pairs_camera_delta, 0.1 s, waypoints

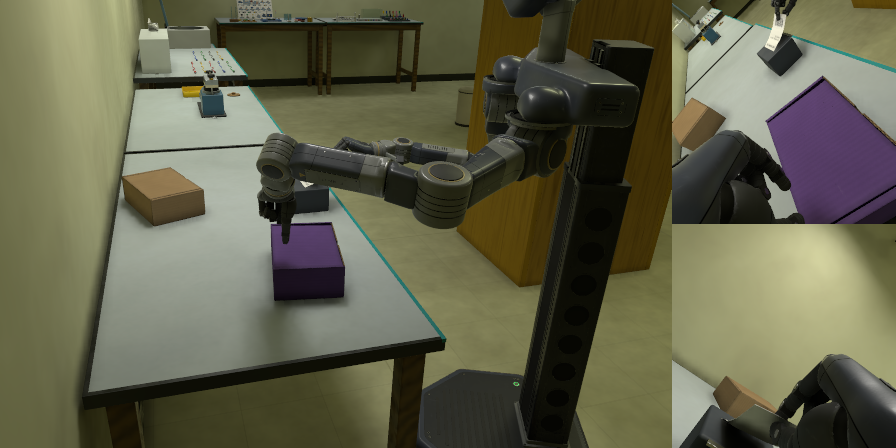R -14 -178 1730, -80 60 1, -53 -69 -49, 0, tips 15 42 123, 17 53 125, 7 44 66, -10 40 58, -21 39 53. L -109 20 1226, -2 91 41, 13 41 -90, 12, tips 15 -27 124, 16 -66 125, 6 -43 74, -10 -41 66, -21 -39 60. Base. Camera 677, 2 -91 -41

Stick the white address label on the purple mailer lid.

R: position x=+9 y=-32 z=-15 rotation rx=+0.3 ry=+0.2 rz=-0.3 thumb thumb_x=+2 thumb_y=+10 thumb_z=-4 index index_x=+2 index_y=-12 index_z=-5 middle middle_x=+0 middle_y=+0 middle_z=-3 ring ring_x=+0 ring_y=+0 ring_z=+0 little little_x=+0 little_y=+1 little_z=-1 | L: position x=+0 y=+0 z=+1 rotation rx=+0.1 ry=+0.3 rz=-0.1 grip=+1 thumb thumb_x=+0 thumb_y=+0 thumb_z=+0 index index_x=+0 index_y=+0 index_z=+0 middle middle_x=+0 middle_y=+0 middle_z=+0 ring ring_x=+0 ring_y=+0 ring_z=+0 little little_x=+0 little_y=+0 little_z=+0 | base forward=+0 left=+0 turn_left=+0.0
